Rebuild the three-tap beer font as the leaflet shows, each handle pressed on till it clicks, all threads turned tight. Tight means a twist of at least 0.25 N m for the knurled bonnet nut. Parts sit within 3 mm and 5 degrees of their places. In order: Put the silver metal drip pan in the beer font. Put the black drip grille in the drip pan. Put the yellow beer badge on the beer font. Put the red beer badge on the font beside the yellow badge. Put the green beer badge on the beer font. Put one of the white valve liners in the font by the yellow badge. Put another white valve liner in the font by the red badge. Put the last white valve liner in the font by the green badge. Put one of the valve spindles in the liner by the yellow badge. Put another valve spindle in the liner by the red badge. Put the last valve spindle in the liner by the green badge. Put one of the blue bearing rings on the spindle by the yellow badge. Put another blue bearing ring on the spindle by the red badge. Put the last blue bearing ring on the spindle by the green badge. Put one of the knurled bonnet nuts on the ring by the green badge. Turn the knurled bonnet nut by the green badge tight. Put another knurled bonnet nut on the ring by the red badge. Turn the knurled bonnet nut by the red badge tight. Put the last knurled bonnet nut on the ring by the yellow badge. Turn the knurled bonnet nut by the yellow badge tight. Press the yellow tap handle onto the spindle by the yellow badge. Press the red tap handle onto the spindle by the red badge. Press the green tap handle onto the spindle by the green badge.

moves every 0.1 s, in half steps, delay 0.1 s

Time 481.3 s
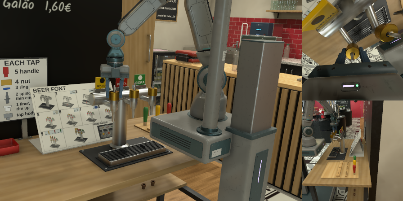C514 R468578560500600500599500516040e535461566

R498500507500520500500
R498500507500520500500
R498500507500520500500
R498500507500520500500
R498500507500520500500
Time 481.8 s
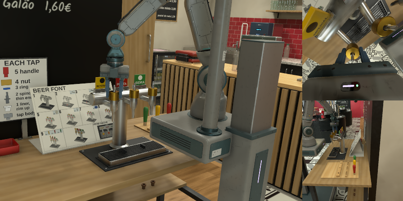C514 R468578560500600500600500499040e535461565

R498500507500520500500
R498500507500520500500
R498500507500520500500
R498500507500520500500
R498500507500520500500
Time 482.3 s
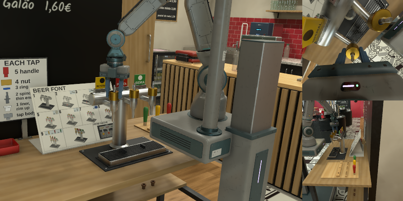C514 R468578560499600500598500481040e535461565

R498500507500520500500
R500500506500520500500
R500500506500518500500
R500500506500512500500
hold
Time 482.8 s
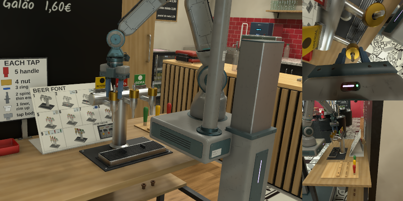C514 R468578560499600500594501465040e535461564

hold
R500500502500500500500
hold
hold
hold
R500500500
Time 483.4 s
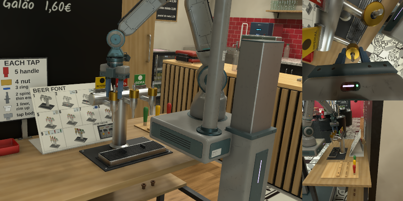C514 R468578560499600500593501463040e535461564

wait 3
R500500502500492500511
R499500504500454500500
R499500504500412500500
R499500504500392502500
R500500502500388502500
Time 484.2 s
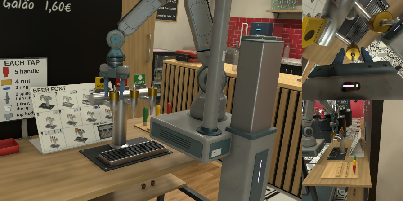C514 R468578561500600500600500496051e535461565

R500500500500388500500
R500500500500388500500
R500500500500388500500
R502500500500388500500
R500500500500388500500
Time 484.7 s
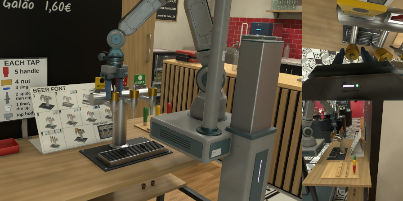C514 R468578561499600500554501584051e535461569

R500500502500388502500
R500500502500388502500
R500500500500388502500
R500500500500388500500
R500500500502388500500
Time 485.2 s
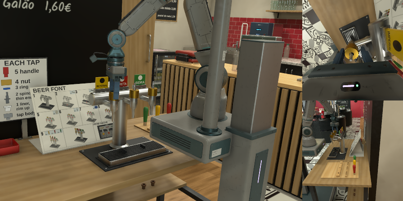C514 R468578561499600500454500589051e534462572

R500498500502388501500
R500500500500388502500
R500500500500388500500
R500500500500388500500
R500500500500388500500
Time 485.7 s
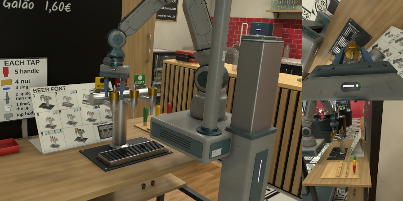C514 R468578561499600500400499505051e534463577

R502500501500402500476
R500500502500476500500
R500500500500558500500
R502500500500598500500
R500500500500606500500
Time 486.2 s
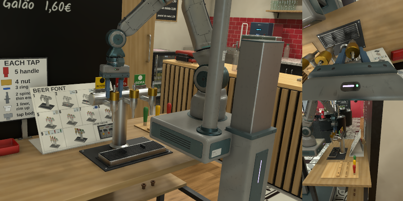C514 R468578561499600500406499465040e533463580

R500500500500604500500
R498500500500604500500
R498500499500604500500
R496500499500606498500
R496500501500606498500
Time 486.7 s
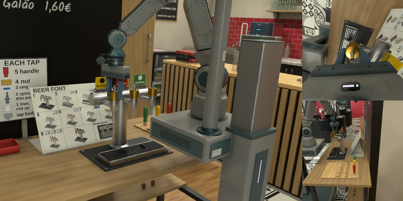C514 R469578561499600500418499557041e535462574

R494500501498604500500
R494500501498604500500
R492500502498604500500
R493500504498606500500
R493500506498606500500
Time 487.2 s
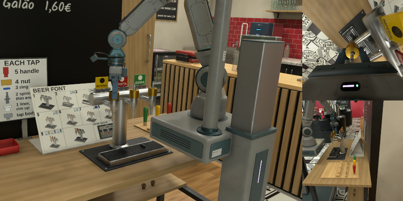C514 R469578560499600500501500600041e535461570

R493500506498606500500
R494500508498604500500
R494500508498604500500
R494500510500598500500
R494500510500562500500
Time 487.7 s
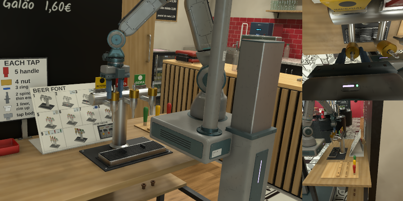C514 R469578560500600500583500556041e535461567

R497500511500524500500
hold
hold
R497500511500510502500
R497500511500518500500
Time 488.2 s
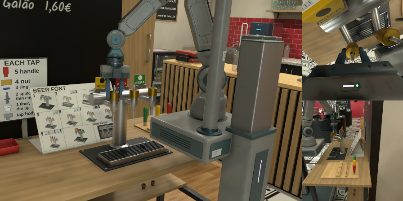C514 R469578560500600500595500532041e535461566

R497500511500520500500
R497500511500520502500
R497500511500520502500
R498500509500518500500
R498500507500518500500
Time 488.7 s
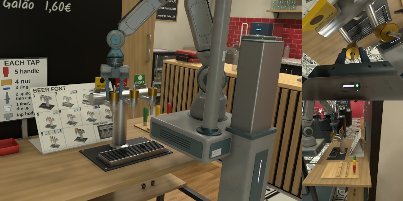C514 R468578560500600499599501515040e535461566

R498500507502520500500
R500500506502520501500
R499500504500520502500
R499500502500518500500
R499500502500518500500
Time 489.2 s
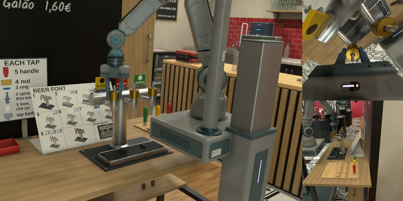C514 R468578561499600500600501498039e535461565

R498500500500520500500
R498500500500520500500
R498500500500516500500
R500500500500494500500
hold
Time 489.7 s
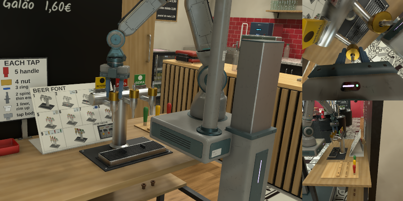C514 R468578561500600500599500483039e535461565

hold
hold
hold
R500500500500508500500
R500500500500518500500
R500500500500524500500
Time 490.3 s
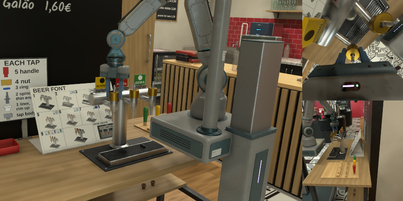C514 R468578561500600500599500486039e535461565

R500500500500524500500
R500500500500518500500
hold
hold
R498500500500506500511
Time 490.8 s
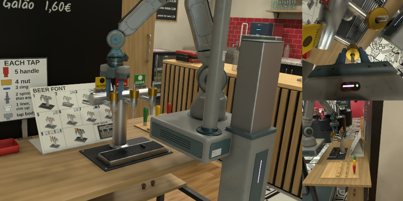C514 R469578561499600500596500473039e535461564

hold
hold
hold
hold
hold
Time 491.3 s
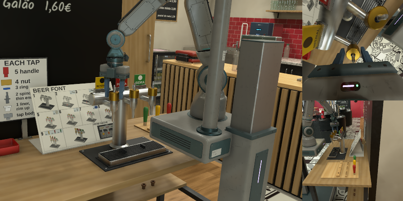C514 R468578561499600500596501471050e535461564

R502472500
R503444503
R506422517
R513416536500498500500
R522426563500494500500
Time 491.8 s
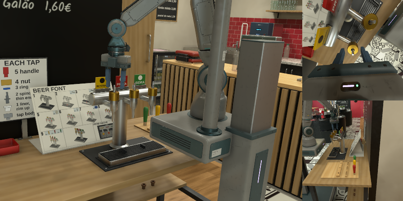C514 R469565563499600500596501471050e542459564

R531442583500488500492
R535460596500484498500
R536472602500480498500
R537482604500478500500
R538488604502478500500
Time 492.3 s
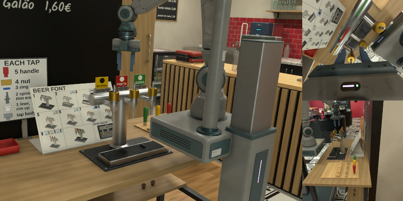C514 R478553587499600499599500484042e554457566

R539498606502476500500
R537504606500474500500
R537512606500474500500
R539516606502474500500
R538522604502474500500
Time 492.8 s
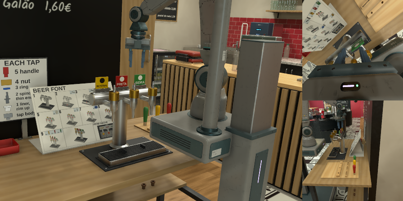C514 R489554615500600499600501507042e555457569

R538528602500474500500
R536534602500472500500
R536536600502472500500
R535540598502474501500
R535544596500474502500
